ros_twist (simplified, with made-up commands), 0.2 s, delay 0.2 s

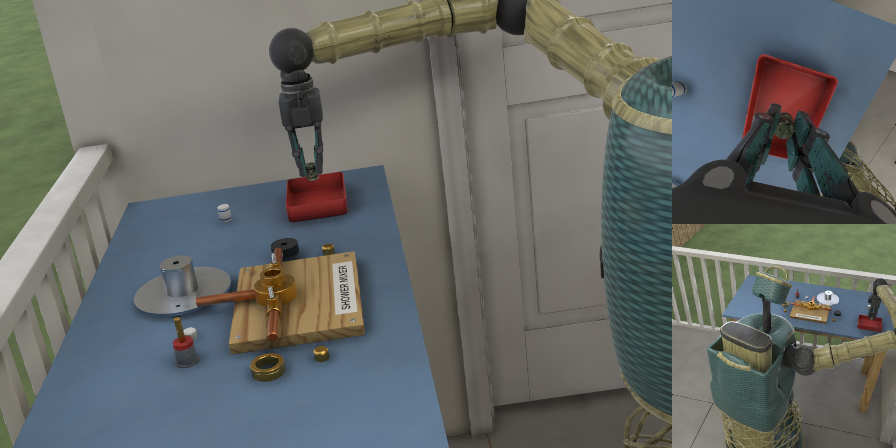R 772 -373 91, 0 0 -100, -96 -29 0, 21. Base. Camera 163 1272 702, 30 -87 -39, -95 -27 -15

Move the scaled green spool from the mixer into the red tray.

twist: {linear: {x: -0.003, y: 0.002, z: -0.043}, angular: {x: 0.00, y: 0.00, z: 0.00}}
gripper: {position: 0.000}
cmd_vel: {linear: {x: 0.000, y: 0.000}, angular: {z: 0.00}}
